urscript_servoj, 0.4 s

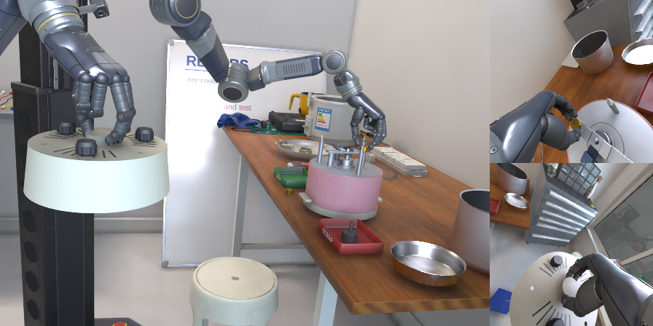R joints 69 43 -54 127 46 -103 12, 408 -267 306, 0 0 -100, 99 15 0, 32, tips 14 24 124, 23 69 125, 6 71 125, -10 43 56, -22 42 51. L joints 75 51 -57 77 41 -68 2, 511 528 193, -1 0 -100, -94 -33 1, 20, tips 16 -29 124, 23 -64 125, 7 -65 125, -10 -42 59, -22 -41 54. Torso joints 638. Base. Camera 927 -674 460, -53 80 -28, 81 58 9
servoj([1.1990, 0.7430, -0.9424, 2.2088, 0.8060, -1.8052, 0.2066]) # right
rq_move(171) # right
set_thumb([0.014, 0.024, 0.124]) # right
set_index([0.023, 0.069, 0.125]) # right
set_middle([0.006, 0.071, 0.125]) # right
set_ring([-0.010, 0.043, 0.056]) # right
set_little([-0.022, 0.042, 0.051]) # right
servoj([1.3101, 0.8820, -0.9957, 1.3369, 0.7110, -1.1949, 0.0377]) # left
rq_move(201) # left
set_thumb([0.016, -0.029, 0.124]) # left
set_index([0.023, -0.064, 0.125]) # left
set_middle([0.007, -0.065, 0.125]) # left
set_ring([-0.010, -0.042, 0.059]) # left
set_little([-0.022, -0.041, 0.054]) # left
set_torso([0.638])
set_base([0.000, 0.000, 0.0000])

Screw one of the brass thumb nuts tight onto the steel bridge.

servoj([1.1986, 0.7438, -0.9419, 2.2097, 0.8063, -1.8057, 0.2075]) # right
rq_move(211) # right
set_thumb([0.017, 0.050, 0.115]) # right
set_index([0.022, 0.057, 0.122]) # right
set_middle([0.006, 0.058, 0.120]) # right
set_little([-0.021, 0.041, 0.052]) # right
servoj([1.1220, 0.8519, -0.9691, 1.3637, 0.1925, -1.4612, 0.9048]) # left
rq_move(199) # left
set_ring([-0.010, -0.041, 0.065]) # left
set_little([-0.021, -0.039, 0.058]) # left
set_base([0.000, 0.000, 0.0003])
